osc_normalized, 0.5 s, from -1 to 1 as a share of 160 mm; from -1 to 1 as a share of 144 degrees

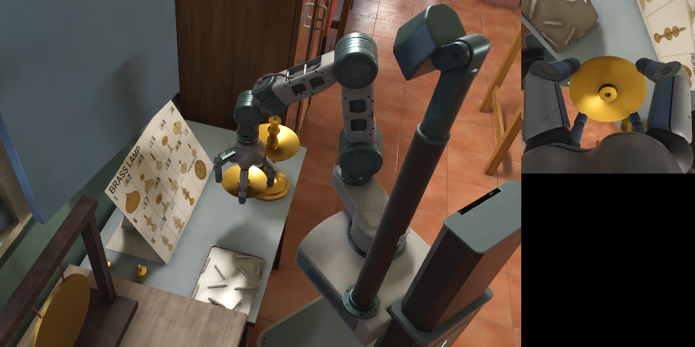R 417 181 181, 0 0 -100, 80 -60 0, 125, tips 0 -72 157, 71 0 158, 0 73 158, -73 0 158. Base. Camera -376 748 1217, 55 -43 -72, -56 -83 7

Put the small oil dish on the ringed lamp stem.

[0.183, -0.267, 0.664, 0.002, 0.002, 0.125, -0.38, 0.000, 0.000, 0.000, 0.000, 0.000, 0.000, 0.000, 0.000, 0.000, 0.000, 0.000, 0.000, 0.000, 0.000, 0.000]
